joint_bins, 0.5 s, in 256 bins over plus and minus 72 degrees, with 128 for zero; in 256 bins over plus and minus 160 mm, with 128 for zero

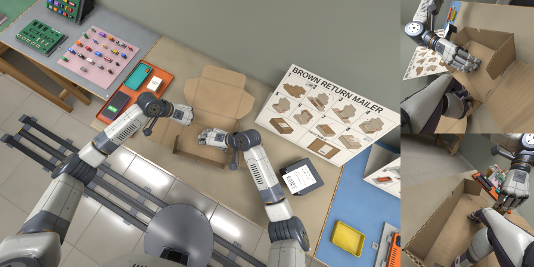R joints 33 23 -43 83 68 -70 -53, 521 -59 814, 1 3 -100, 10 99 3, 96, tips 15 -13 122, 21 106 124, 4 109 125, -12 107 122, -28 105 102. L joints 39 25 -43 82 66 -64 -79, 609 85 862, 45 -2 -89, 16 98 6, 0, tips 14 -38 124, 21 -51 125, 4 -49 126, -12 -48 122, -28 -49 110. Torso joints 751. Base. Camera 303 -37 1645, 30 5 -95, 24 -97 2

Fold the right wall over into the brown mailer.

128 128 128 128 128 128 128 240 127 128 129 128 128 128 127 126 129 128 128 128 128 128 128 122 132 127 137 123 130 132 0 129 128 128 128 128 128 128 128 128 128 128 128 128 128 128 128 128 128 128
